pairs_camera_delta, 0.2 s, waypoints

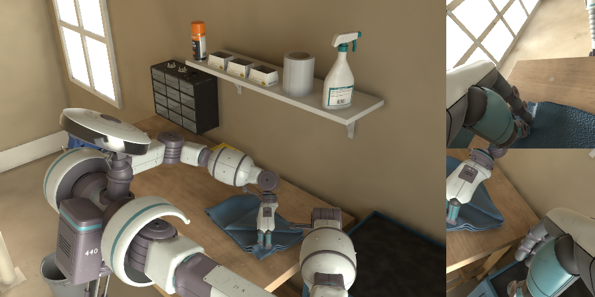R 321 338 1513, 4 84 53, 25 -53 81, 35, tips 21 30 153, 30 86 154, 6 85 154. L 162 378 1750, 3 88 48, 5 -48 88, 0, tips 21 -47 153, 33 -64 155, 6 -62 153. Camera 1255, -3 -86 -50

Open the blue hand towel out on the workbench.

R: position x=+0 y=+0 z=+0 grip=+1 thumb thumb_x=+0 thumb_y=+0 thumb_z=+0 index index_x=+0 index_y=+0 index_z=+0 middle middle_x=+0 middle_y=+0 middle_z=+0 | L: position x=-6 y=-36 z=-8 rotation rx=-0.1 ry=+0.0 rz=+0.1 thumb thumb_x=+5 thumb_y=-34 thumb_z=-16 index index_x=-4 index_y=+21 index_z=-11 middle middle_x=+1 middle_y=+8 middle_z=-4
